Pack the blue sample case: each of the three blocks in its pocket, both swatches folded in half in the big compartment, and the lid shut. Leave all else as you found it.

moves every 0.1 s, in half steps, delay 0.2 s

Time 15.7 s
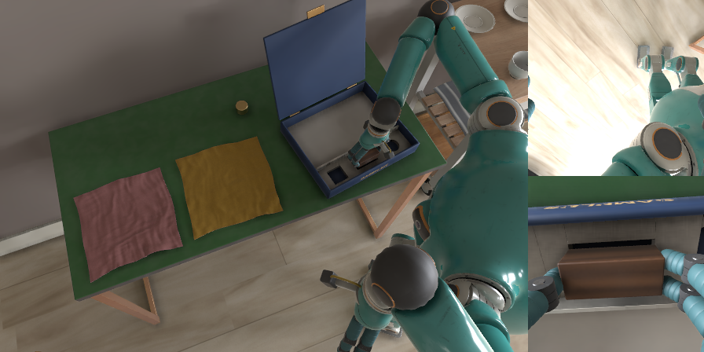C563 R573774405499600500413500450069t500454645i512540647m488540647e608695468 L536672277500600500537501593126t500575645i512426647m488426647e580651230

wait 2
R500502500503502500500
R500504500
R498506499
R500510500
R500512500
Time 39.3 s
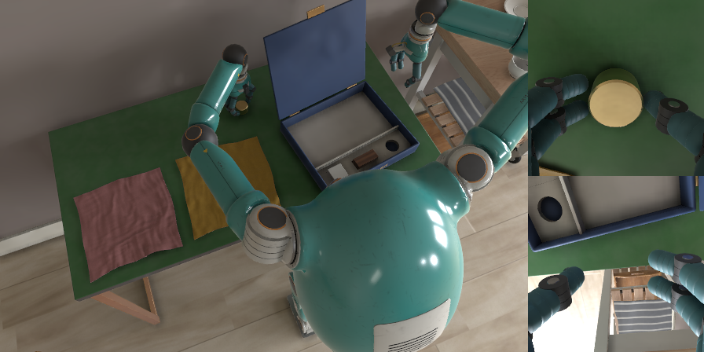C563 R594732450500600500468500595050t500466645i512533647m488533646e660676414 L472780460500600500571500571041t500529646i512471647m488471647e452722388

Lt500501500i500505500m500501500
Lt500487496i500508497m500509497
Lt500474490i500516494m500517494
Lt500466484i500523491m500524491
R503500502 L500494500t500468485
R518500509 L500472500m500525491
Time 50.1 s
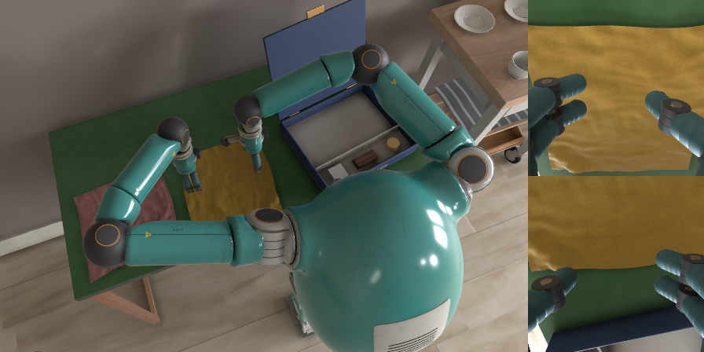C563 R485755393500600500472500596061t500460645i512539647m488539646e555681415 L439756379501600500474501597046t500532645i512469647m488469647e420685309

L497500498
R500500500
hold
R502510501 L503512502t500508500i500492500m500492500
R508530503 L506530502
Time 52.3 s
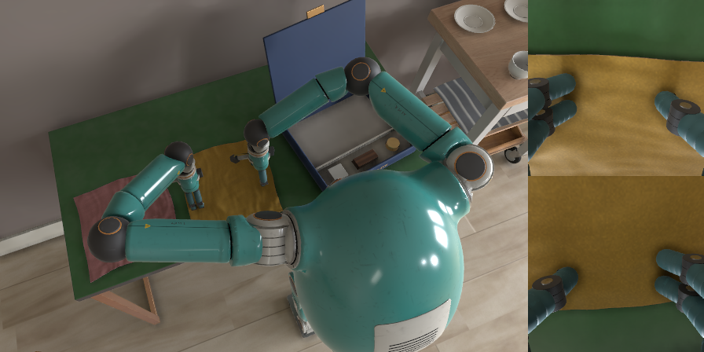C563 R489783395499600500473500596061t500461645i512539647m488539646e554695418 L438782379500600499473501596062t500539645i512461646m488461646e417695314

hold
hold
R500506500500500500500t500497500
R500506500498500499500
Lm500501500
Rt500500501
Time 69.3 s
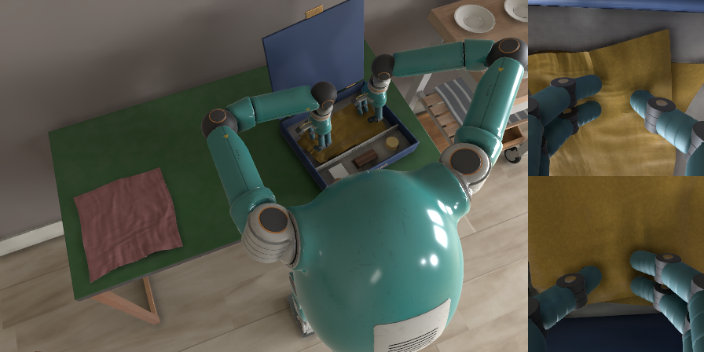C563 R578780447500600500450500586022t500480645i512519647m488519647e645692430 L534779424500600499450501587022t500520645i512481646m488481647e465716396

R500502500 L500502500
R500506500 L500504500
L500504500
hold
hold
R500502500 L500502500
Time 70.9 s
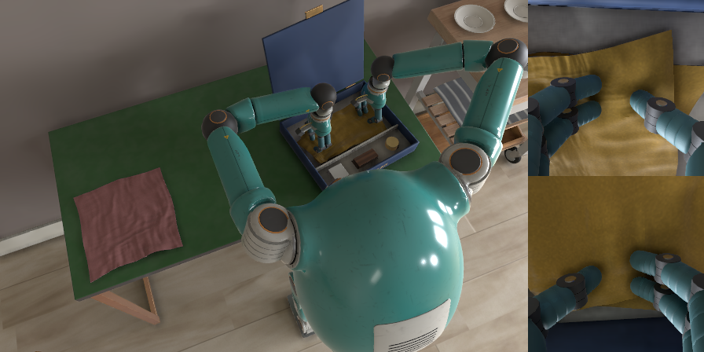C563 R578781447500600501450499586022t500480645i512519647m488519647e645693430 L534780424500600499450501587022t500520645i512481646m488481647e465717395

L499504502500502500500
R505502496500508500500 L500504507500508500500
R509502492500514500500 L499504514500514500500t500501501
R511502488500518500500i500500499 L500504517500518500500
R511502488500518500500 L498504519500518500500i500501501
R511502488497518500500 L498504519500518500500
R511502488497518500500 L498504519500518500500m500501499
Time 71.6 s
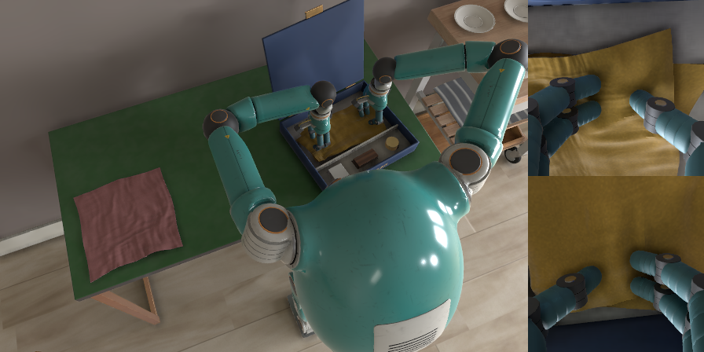C563 R580781445500600501459499591022t500480645i512519646m488519647e647692429 L534780427500600499460501592022t500519645i512480646m488481647e466717396

R511502488500518500500i500500501 L498504519500518500500
R510502490500516500500 L500504517500516500500i500501500
R508502493500510500500 L499504512500510500500m500499500
Lm500499501
Lt500502500
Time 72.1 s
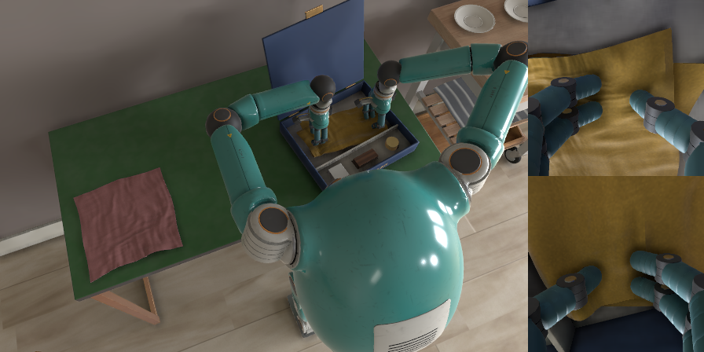C563 R582781443500600501474499597022t500480645i512519647m488519647e650692427 L533780431500600498474502597021t500520646i512481647m488482646e468716397

Li500501499
R499502502498498499500 L500504500
R495502506498490499500 L499504492500490500500i500501500
R490502513500482500500m500499500 L500504483500480500500i500501500
R486502515500476500500 L501504476500478500500
R485502516500474500500i500501500 L502504474500476500500
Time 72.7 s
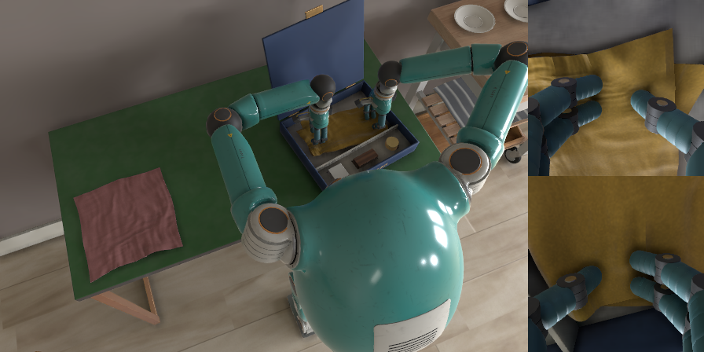C563 R582781443500600500470500595021t500480645i512518647m488518646e649693428 L534780430500600499470501595022t500521645i512482646m488481647e467716396

R485502516500476500500i500502500m500501500 L501504476500476500500i500499501m500499500
R486502515500478500500m500502500 L501504478498478499500t500499501
R490502510500486500500 L501504486498486499500t500499500i500498501
Rm500503501 Le500496500
Ri500503501 Lt500499500i500497501
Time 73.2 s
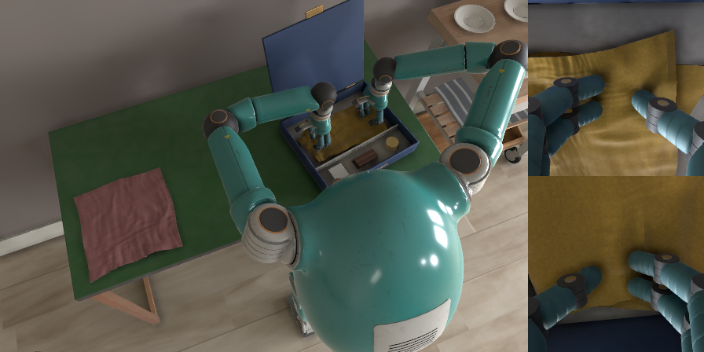C563 R579781446500600500453500588020t500480645i512518646m488517646e646693429 L534780425501600500453501588022t500522646i512483646m488481647e465717396

Rm500503501 Lt500499500
R499498502t500504500i500498501m500498501 L498502499t500495500i500503501m500504500
R499486502t500505500i500497501m500497501 L498490499t500494500i500504500m500505500
R498474506i500496500m500496500 L498476503502500501500i500505500m500505500
R493472520508498506500t500505500i500494500m500494500e505482494 L490472513511506506500t500494500i500506500m500505500
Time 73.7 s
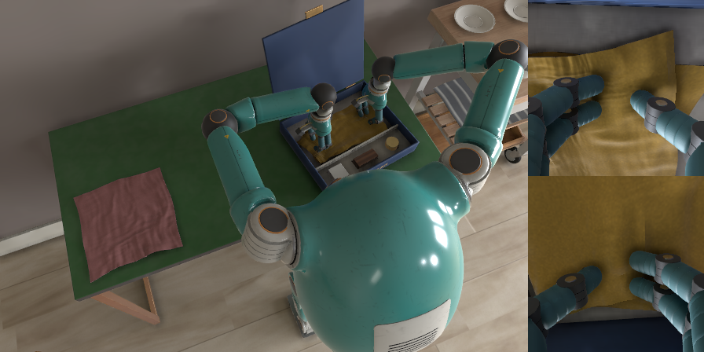C563 R579781447500600500451500587021t500481645i512519646m488518646e646693429 L534780424501600499451501587020t500520646i512483647m488481647e465716395

R486478532519498512500t500505500i500494500m500494500 L482478524520510510500t500495500m500505500
R483486542525498514500i500495500m500495500 L476488535528514513500t500494497i500504498m500505498
R481492548526498515500t500510496i500492497m500492497 L473494542532516514500t500484492i500513494m500513495
R480498550526498515500t500501500i500499500m500499500 L471498541532516514500t500500501i500501500m500501500
R482502544525498514500 L475502536530516513500t500504503i500497502
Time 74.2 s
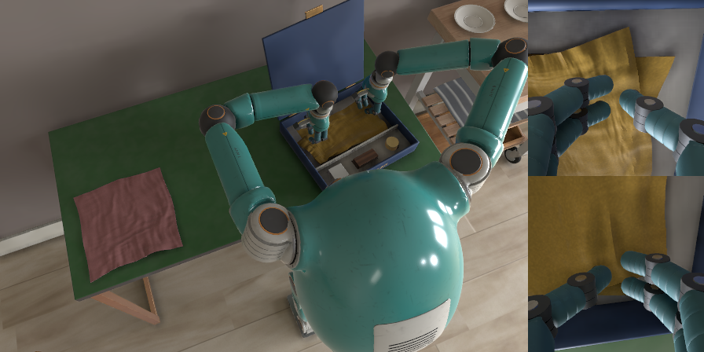C563 R576775454493599512450486586006t500488645i512511647m488511647e647690428 L530775429494599513457486589004t500511645i512490647m488489646e464711396

R486510532517498510500i500502501m500502501 L483512525521510509500
R491520518508498506500 L489520514509504504500
R496526509 L494524508
R499524504 L496524505
R500514503 L499516502
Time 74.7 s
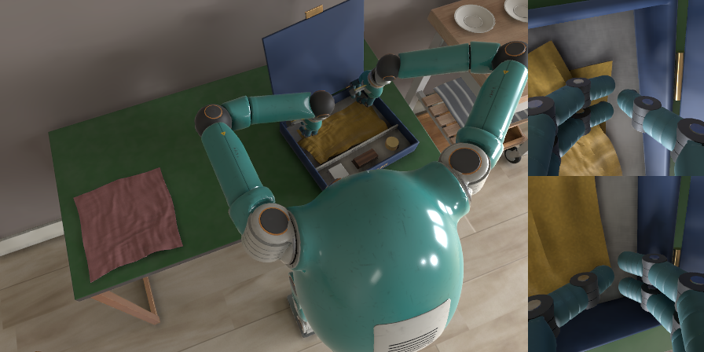C563 R571777464482594529451466580003t500490645i512510647m488509647e648693428 L525777438487593535470463588002t500510646i512491647m488491646e462710395

R500504500
hold
hold
R501506498 L500502500
R501508498 L500506500
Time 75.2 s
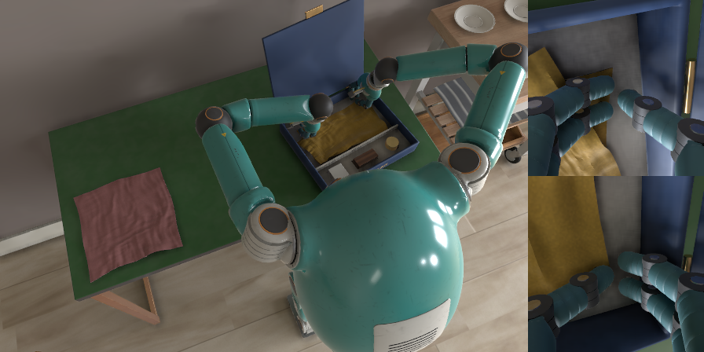C563 R571780464482594529451466580003t500490645i512510646m488509646e648695429 L524780439487593535470463588002t500510646i512491647m488491646e462712395

R501506498
hold
Rt500498501 Lm500499501
R500504500
Rt500497502 Li500498501
R502504501 L497502498
R504504501t500496502 L495502494m500498501
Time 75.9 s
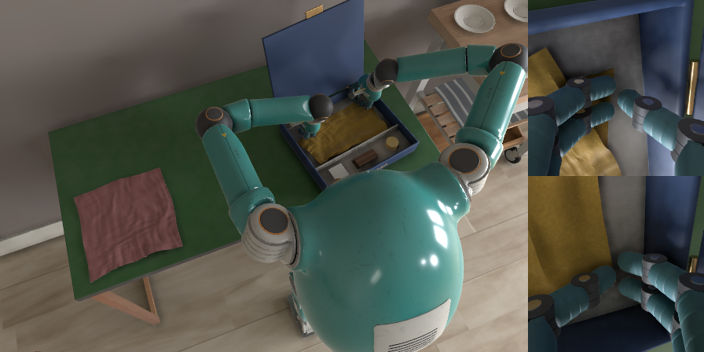C563 R571781464482594529451466580001t500491645i512510646m488509646e648695429 L524780438487593535470463588001t500510646i512492646m488492646e462712394

R506504502 L494504491
R508504503t500495502 L493502490i500497501
R508504503 L493502490m500497502
R508504503 L492502491
R510506503t500495502 L493504490m500497502
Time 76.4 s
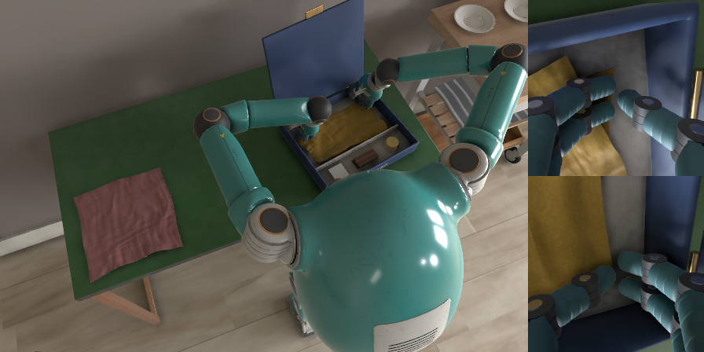C563 R572781464481594529451466580002t500491645i512510647m488509646e649695428 L523780436487593535470463588001t500510646i512491646m488492646e460712394

Rt500494502 L494504491m500496501
R506506502 L496504495
Li500497502m500495501
hold
Rt500494502
R504502501e497494500 L498500499
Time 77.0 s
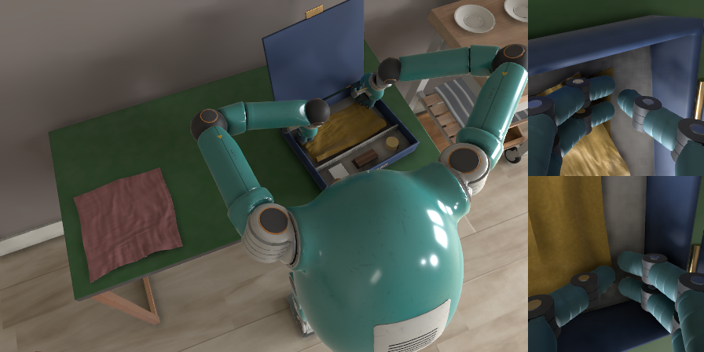C563 R573781465481594529451466580002t500490645i512510647m488509646e649695428 L522780435487593535470463588002t500510646i512491646m488491646e459712393

R504480501t500493502e501484496 L498480499m500495502e496480499
R503454500e507474490 L497454500i500496501
R500420500t500500501 L499420502i500499500m500501500
R500404497t500504499 L500406500i500502499m500503499
R498414499t500505499 L500418500
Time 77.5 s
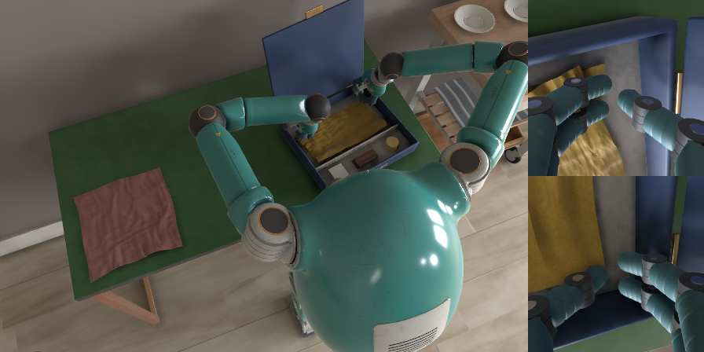C563 R573774465482594529451466580008t500484647i512510646m488509646e650692427 L521773435487593535470463588005t500510646i512488648m488487648e458708393

R498440499 L500442500m500502499
R500470500 L500470500
hold
hold
R499500502
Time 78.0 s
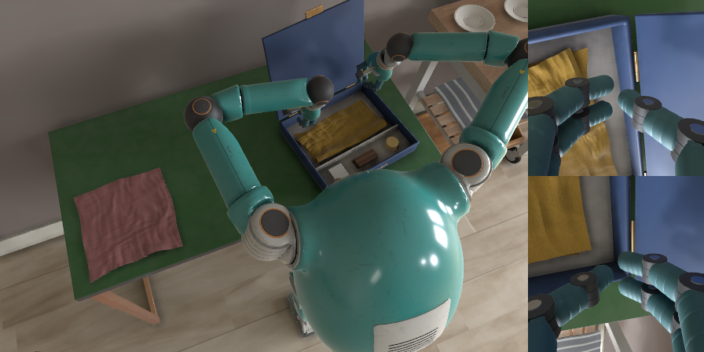C563 R573757465482594529451466580003t500489646i512510646m488509646e653685423 L522757434487593535470463588003t500510646i512490647m488490647e458699392

R497498498t500496499i500504500m500504500 L498500499t500504500i500497500m500497500
R482496481498500499500t500488499i500512500m500512500 L484496485498500499500t500512500i500488500m500488500
R461492463497500498500t500480500i500520500m500520500 L465492466497498498500t500520500i500480500m500480500
R436484439495502496500t500475500i500525500m500525500e452482524 L441488445494498498500t500525500i500475500m500475500e437486457
R418480423495502496500i500519500m500520500e433476529 L423484429492498497500t500519500i500480500m500481500e423480439
R409482418494502495500m500512500e416480534 L414484422491496496500i500488499e415482423
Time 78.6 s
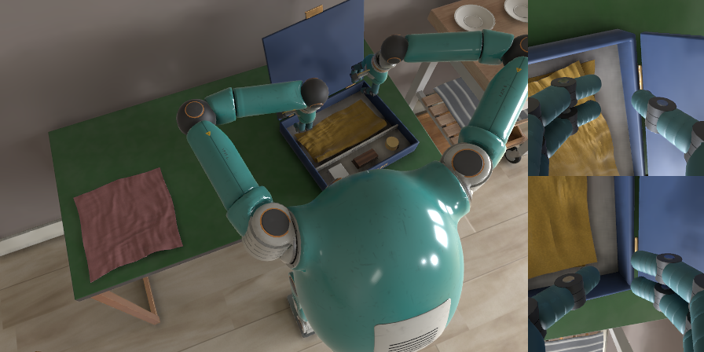C563 R565755457483595527451468581040t500471646i512527647m488527647e647683426 L514755427488594533469465588039t500529646i512473647m488473647e450697387

R404488418492502497500i500505500e401482535 L408488423491496496500m500495500e413488409
R399492421492500497500e388484528 L404490428490496497500e420484397
R394494425491500496500e379488524 L402494431490496497500
R393496429492502497500e375490513 L398498436492496497500
R392502431492502497500e372496503 L396502439491496496500
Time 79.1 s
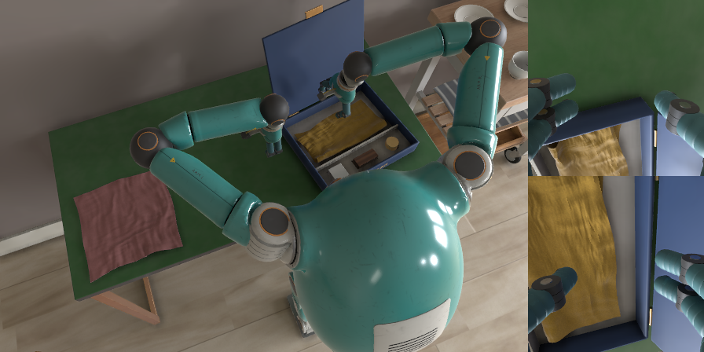C563 R539752435488597521451476584061t500460645i512539647m488539647e618678434 L489752407491596525464474590061t500540646i512461646m488462647e427692360

R391504432492500497500e371504495 L396502439490496497500
R391502432492500497500e375502483 L397500440491496498500
R393502429492502497500 L399502438492496497500
R394502427492502497500 L400502434491496496500
R397504424492500497500 L402502431491496496500
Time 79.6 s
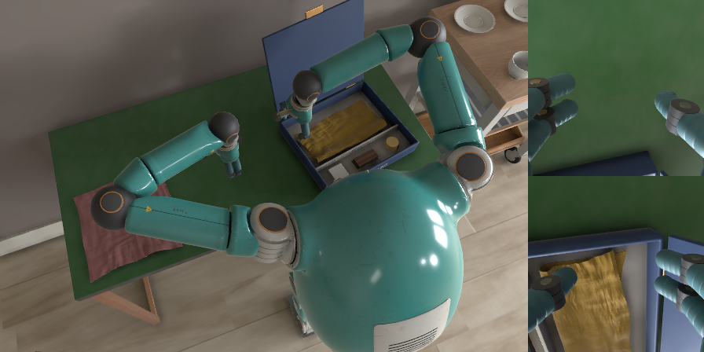C563 R512752417492599515451483586061t500460645i512539647m488539647e590678433 L464752391493598517461481590061t500540646i512461646m488462647e418688329

R400504420494500498500 L404504428492496497500
R404504415494502498500e398512436 L409504421491496498500
R406504412492502497500e403514426 L413504416491496498500e542480409
R410506410492500497500e409518418 L418506413492496497500
R414508408492500497500 L422508411491496496500
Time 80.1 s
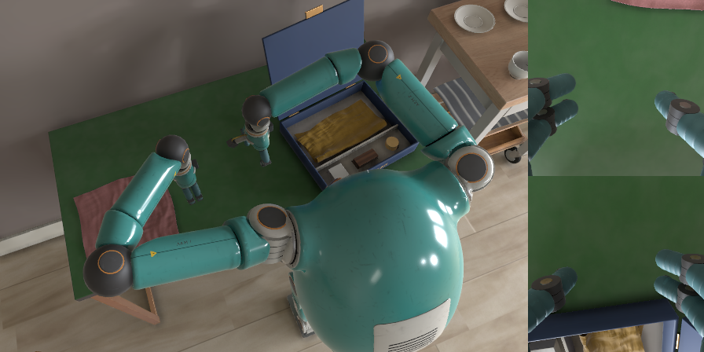C563 R485753395496600508452491587062t500460645i512539647m488539647e559682419 L437753369496600509457490590061t500540646i512461646m488462647e426680295

R418506406494502498500 L428506410490496497500
R427506407494502498500 L435504413491498498500
R444506425496500499500 L453506429494498498500
R463504449496500499500 L469504451
R481502476 L484502475
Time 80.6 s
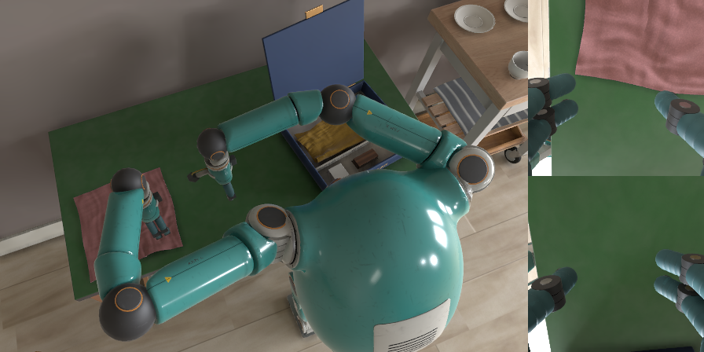C563 R463755367500600501453499588062t500460645i512539647m488539647e534691388 L417755343500600501453499588061t500540646i512461646m488462647e439675275

L496500492497500500500
R499500502
hold
hold
B500503499
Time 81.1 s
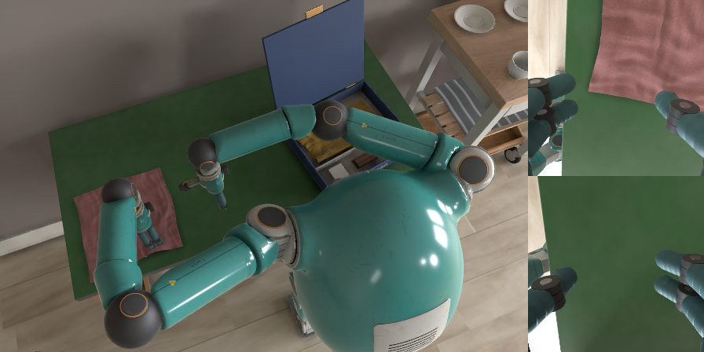C563 R460755364500600500453500588062t500460645i512539647m488539647e532692384 L415755340500600500453500588061t500540646i512461646m488462647e441675273

B501507498
B501512497
B501517495
B502521494
B503525493
B503529492
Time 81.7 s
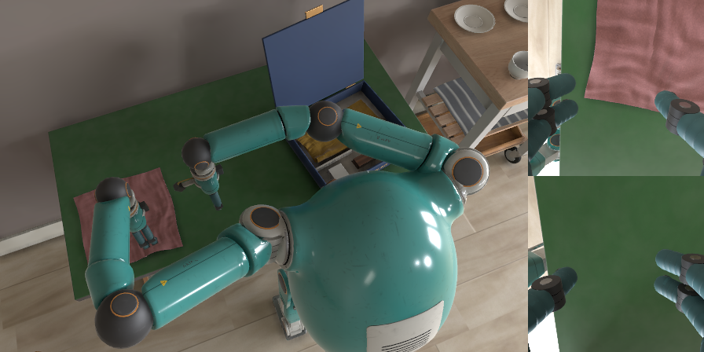C563 R455755364500600500454500589062t500460645i512539647m488539647e526692383 L410755340500600500454500589061t500540646i512461646m488462647e433675273

B503532491
B503534490
B503536490
B503537489
B503536489
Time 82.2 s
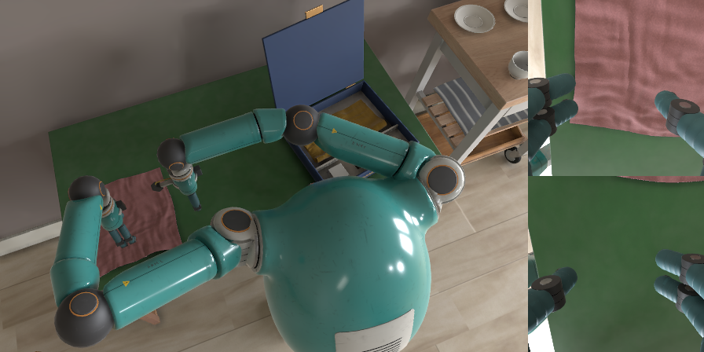C563 R440755364500600500457500590062t500460645i512539647m488539647e510692380 L394755341500600500457500590061t500540646i512461646m488462647e414675274

B504535490
B504535491
B503533491
B502530491
B502527492
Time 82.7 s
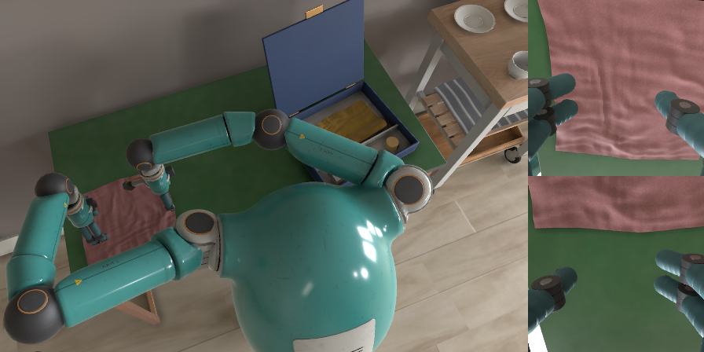C563 R422755364500600500460500592062t500460645i512539647m488539647e494692377 L375755344500600500461500592061t500540646i512461646m488462647e393675275

B502524493
B502520494
B502515495
B501510497
B500506499
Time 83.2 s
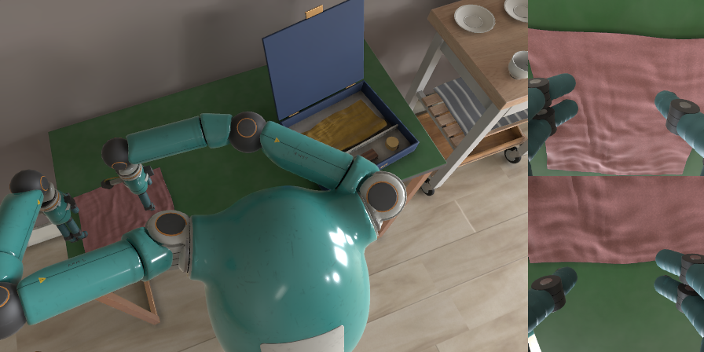C563 R410755365500600500463500593062t500460645i512539647m488539647e483692376 L363755345500600500463500593061t500540646i512461646m488462647e380675277

hold
hold
hold
hold
hold
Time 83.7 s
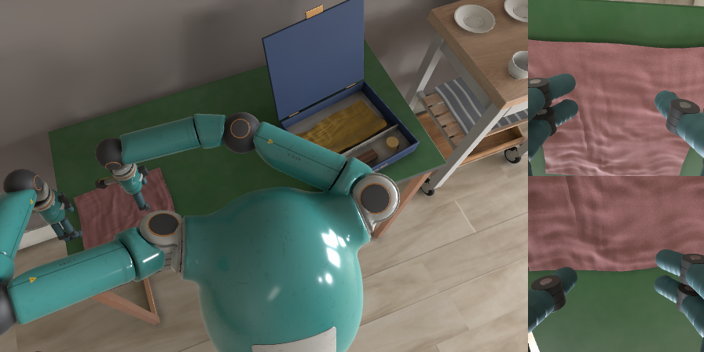C563 R408755364500600500463500593062t500460645i512539647m488539647e482692376 L361755346500600500464500593061t500540646i512461646m488462647e379675276

R504520505 L504520498
R508544513 L508542496
R511568521 L514566495498500499500
R513582525502502501500 L515582494
R510582520 L510582493498500499500e477510530
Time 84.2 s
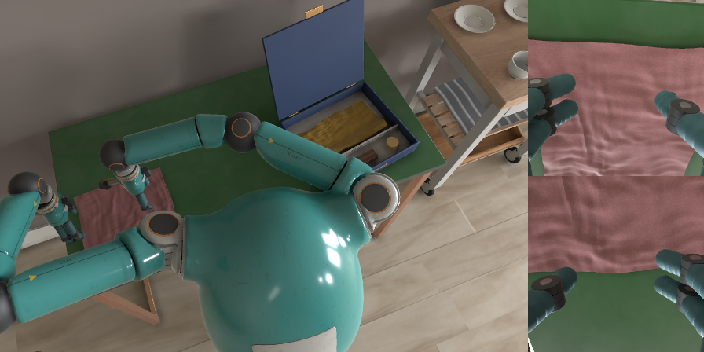C563 R409760366500600500463500593062t500460645i512539647m488539647e482695378 L362760345500600500464500593061t500540646i512461646m488462647e378675277

R504574511 L505570496e477514530
R502556501 L503552500e482512524
R501538498 L501536498
R500524500 L500522500
R500518500 L500518500
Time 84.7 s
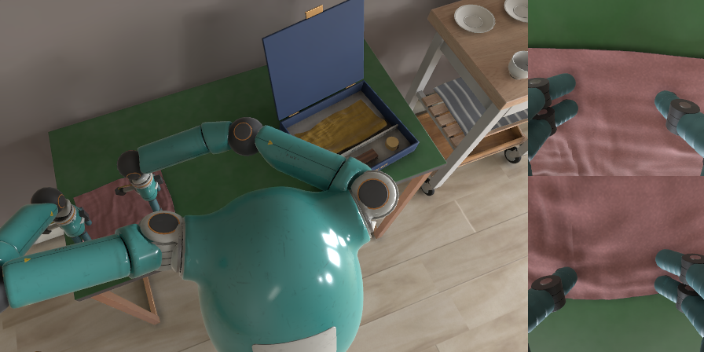C563 R411781370500600500464500593062t500460645i512539647m488539647e483707381 L364780344501600499464502593061t500540646i512461646m488461647e372677286

R499510502 L500510500
Lt500501500
Lt500501500m500499500
Li500500501
Rt500500501i500501500
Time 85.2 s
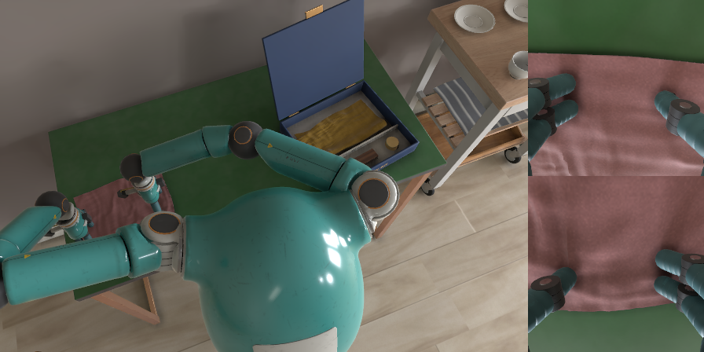C563 R411783370500600500464500593062t500460645i512538646m488538646e483708381 L364782344500600499464501593061t500540645i512461646m488462647e371677287

hold
Rm500501500
R500508500 L500508500500500500500m500498500
hold
Ri500501500
Lt500501501
Ri500501500 Lm500498500
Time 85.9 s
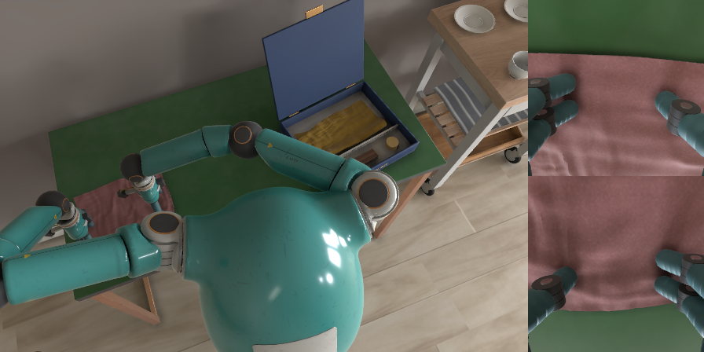C563 R411783369500600500464500593062t500460646i512539646m488539646e483708381 L364782344500600499464501593061t500540645i512461646m488461646e371677287

hold
R499508502500500500500 Lm500499500
Lt500502500m500501500
R499508502501500498500t500499500m500501501
Ri500502501
Li500499501
R500508500m500502501 Lt500490500i500509500m500510500
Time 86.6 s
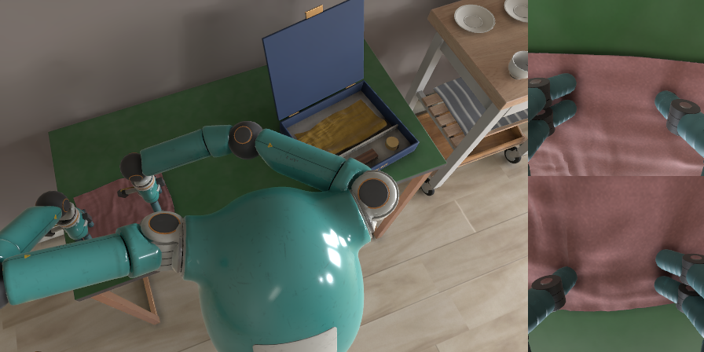C563 R411783370500600500464500593062t500460646i512539646m488539646e483709380 L364782344500600499464501593062t500540645i512462646m488461646e372677287

Lt500482501i500512502m500512502
Lt500474496i500521496m500521496
Lt500473495i500522496m500521495
Lt500474493i500522495m500521493
Lt500478494i500521494m500519493
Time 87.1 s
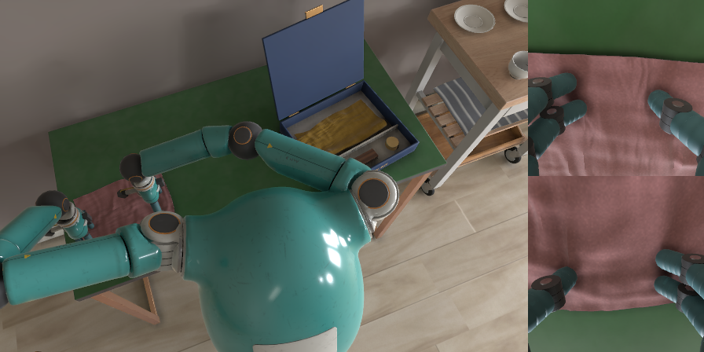C563 R411783369500600500464500593062t500460645i512539647m488539647e483708381 L364782344500600498463501593035t500524645i512467647m488477645e371677287

Lt500480494i500520494m500517493
L498502503t500486495i500518494m500516493
Li500516494m500516493
Ri500503500 Li500516494m500516492
Rm500503500 Li500516493m500516492
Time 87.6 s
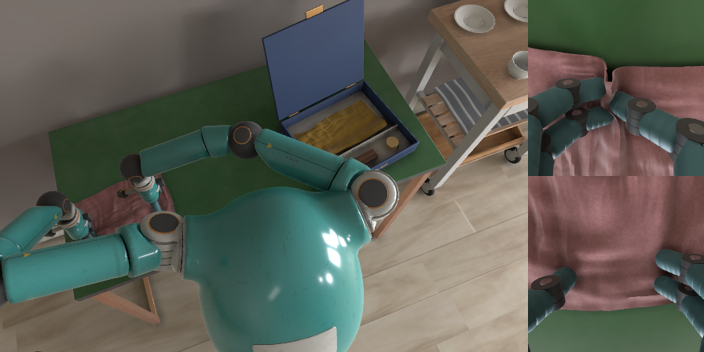C563 R411783370500600500464500593062t500460645i512538647m488538647e483708381 L364783344500600499464501593000t500503641i512489641m488492641e371678287

Li500517493
Li500517492
hold
hold
Rt500509500i500491500m500491500
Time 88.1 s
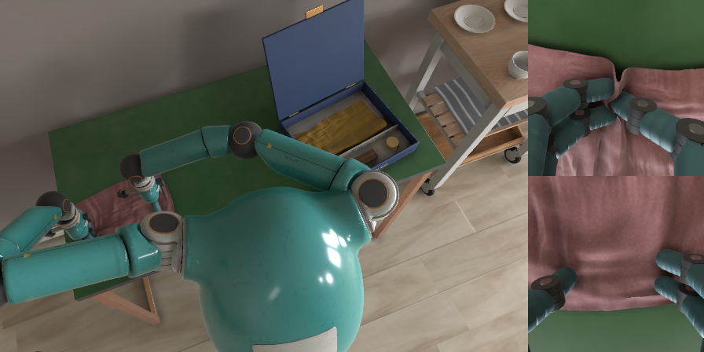C563 R411783369500600500464500593062t500460645i512539646m488539646e483708381 L364783344500600499464501593000t500504642i512492642m488494641e371677287

Rt500517502i500488502m500488502
Rt500526496i500479496m500479496
Rt500528495i500479496m500478496
R499510504t500528493i500479494m500479494
R498508509502500501500t500524493i500481492m500481492
Rt500521493i500482492m500482492
Rt500518493i500484493m500484493
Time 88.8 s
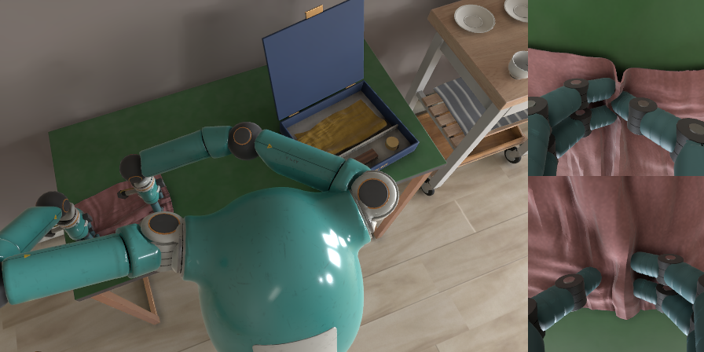C563 R411783369501600499464501593016t500483643i512516643m488517643e483709381 L364783344500600499464501593000t500505642i512492642m488494641e371677287

Ri500485493m500485494
Ri500484493m500485494
hold
Rt500514493i500484492
R498498499t500498502i500507505m500509506 L499498502t500503502i500494504m500493504
R496476499t500509496i500499502m500501503 L497478508t500492497i500502501m500502501
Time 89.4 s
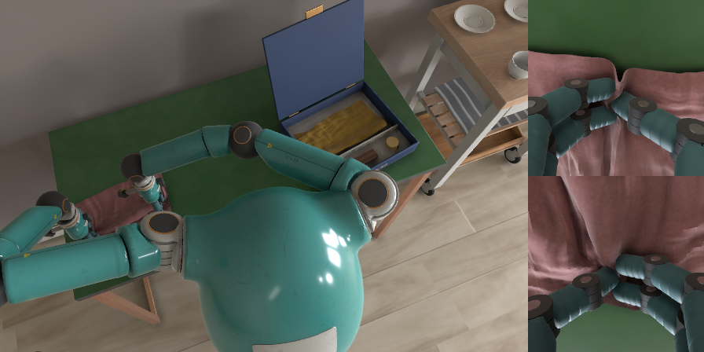C563 R411784370500600500464500593000t500493642i512507641m488505640e483709381 L364783344500600499464501593000t500505642i512492642m488494641e371677287

R494448501t500520489i500490497m500492498e497466498 L495452516t500482489i500511496m500511496
R494414505t500523486i500483493m500484493e501444498 L495420516t500477485i500517492m500517492
R494392508t500518489i500485493m500484493 L494394511m500517492
R494378508t500491507i500505504m500504504 L493380510e522494464
R497378510t500493507i500503504m500502504 L496380512e515500476
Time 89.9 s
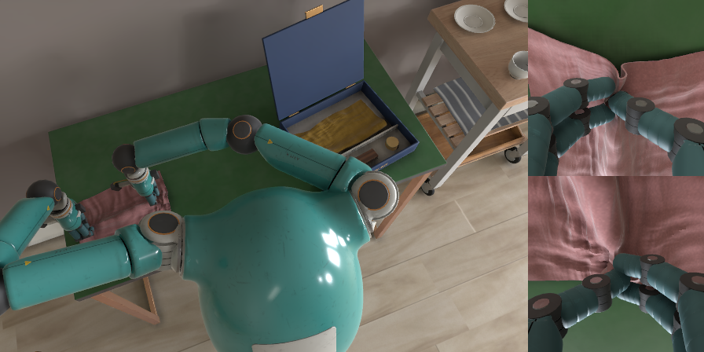C563 R410766371500600500464500593000t500503639i512505643m488505643e483698380 L363766347500600499464501593000t500503642i512491643m488492643e375675281

R509382522t500493505i500501503m500500503 L509382524e504502495
R529394535i500497501m500497501 L531394536498502499500e491502516
R559420555i500495500 L559420555e475504539
R581452569t500511494i500492496m500491495 L582454567e463508562
R595480577t500520488i500486492m500485491 L594480574
